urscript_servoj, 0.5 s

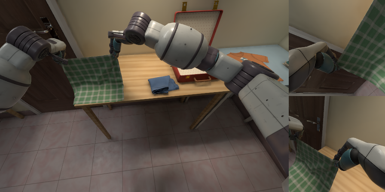R joints 92 29 -66 104 44 -62 60, 784 97 213, 7 37 -93, 95 27 17, 0, tips 20 51 153, 31 64 155, 4 57 153. L joints 65 53 -32 114 22 -80 20, 780 390 198, 23 44 -87, -97 16 -17, 0, tips 20 -53 153, 31 -65 156, 5 -59 152. Torso joints 435. Base. Head -6 54. Camera 209 -8 600, 59 -6 -81, -10 -99 0
servoj([1.6069, 0.5113, -1.1437, 1.8176, 0.7650, -1.0872, 1.0460]) # right
rq_move(255) # right
set_thumb([0.020, 0.051, 0.153]) # right
set_index([0.031, 0.064, 0.155]) # right
set_middle([0.004, 0.057, 0.153]) # right
servoj([1.1426, 0.9225, -0.5648, 1.9851, 0.3916, -1.4016, 0.3434]) # left
rq_move(255) # left
set_thumb([0.020, -0.053, 0.153]) # left
set_index([0.031, -0.065, 0.156]) # left
set_middle([0.005, -0.059, 0.152]) # left
set_torso([0.435])
set_base([0.000, 0.000, 0.0000])
set_head([-0.1043, 0.9418])

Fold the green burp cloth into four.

servoj([1.6070, 0.5330, -1.1274, 1.9033, 0.7629, -1.1459, 1.0858]) # right
set_thumb([0.026, 0.086, 0.137]) # right
set_index([0.028, 0.037, 0.142]) # right
set_middle([0.007, 0.049, 0.148]) # right
servoj([1.1201, 0.9618, -0.5364, 2.0677, 0.4173, -1.4506, 0.3654]) # left
set_thumb([0.026, -0.088, 0.136]) # left
set_index([0.028, -0.037, 0.142]) # left
set_middle([0.007, -0.052, 0.149]) # left
